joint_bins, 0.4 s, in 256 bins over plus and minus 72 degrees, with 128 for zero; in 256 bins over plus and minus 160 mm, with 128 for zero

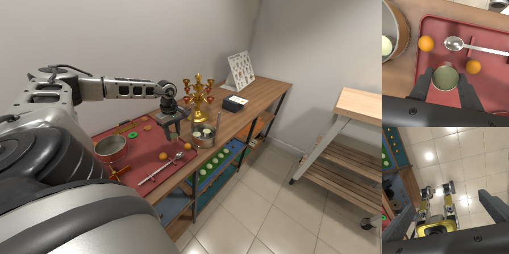R joints 152 34 -119 93 -41 99 -129, 370 -163 1253, 0 0 -100, 0 -100 0, 110. L joints 98 83 -112 99 -86 75 -79, 375 445 901, -1 -9 -100, -100 4 1, 42. Torso joints 426. Base. Head 45 38. Camera 101 61 1312, 56 56 -62, 71 -71 0

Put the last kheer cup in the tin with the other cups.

128 128 128 128 128 128 128 255 122 92 131 97 139 126 111 94 127 128 128 128 128 128
